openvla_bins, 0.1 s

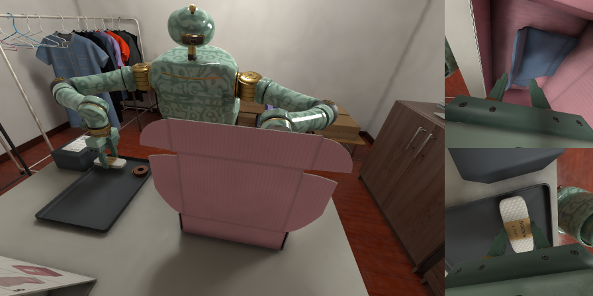R -430 50 766, -4 84 54, 18 -52 83, 46. L 62 113 612, -36 81 45, -18 42 -89, 44. Base. Camera 1266, 4 -84 -54

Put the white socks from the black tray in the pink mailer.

128 128 128 128 128 128 94 126 133 118 131 128 127 103 128 128 128
